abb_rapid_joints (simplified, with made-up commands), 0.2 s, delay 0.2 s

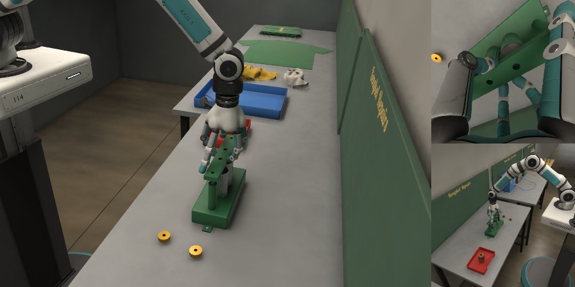R joints -19 46 92 0 42 12, 610 188 162, 0 -1 -100, 99 12 0, 33, tips 0 -26 146, 98 -32 141, 13 20 145, -13 20 145, -95 -31 143. Torso joints 855. Base. Camera 909 -592 676, -33 80 -50, 92 40 3
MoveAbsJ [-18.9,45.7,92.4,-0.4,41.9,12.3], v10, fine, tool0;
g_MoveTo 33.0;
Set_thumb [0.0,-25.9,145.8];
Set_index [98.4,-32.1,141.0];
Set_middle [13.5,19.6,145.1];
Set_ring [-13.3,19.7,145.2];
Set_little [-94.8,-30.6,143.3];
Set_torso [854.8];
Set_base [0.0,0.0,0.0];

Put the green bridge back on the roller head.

MoveAbsJ [-18.9,46.6,92.1,-0.4,41.3,12.3], v50, fine, tool0;
g_MoveTo 18.2;
Set_thumb [0.0,1.8,129.2];
Set_index [99.5,-32.1,140.6];
Set_middle [7.3,-2.3,133.1];
Set_ring [-7.2,-2.2,133.2];
Set_little [-98.6,-31.7,140.3];
